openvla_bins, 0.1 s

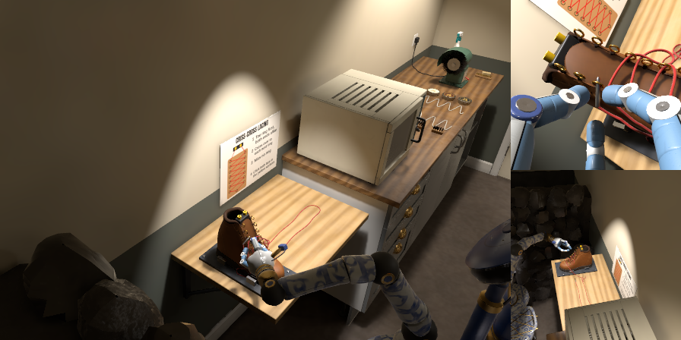R -7 256 1531, -23 -40 89, 15 89 44, 24, tips 0 -15 147, 13 8 147, -26 15 147. Base. Camera 2038, 5 -84 -54

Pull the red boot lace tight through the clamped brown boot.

127 128 133 128 129 127 44 128 128 128 128 128 128 128 128 128 128 128 128
